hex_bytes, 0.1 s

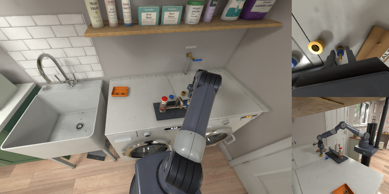R 397 701 641, 0 100 0, 99 0 13, 35. Camera 722, 0 75 67, 100 0 0

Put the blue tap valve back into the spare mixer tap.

8007F68048047FB818EAD
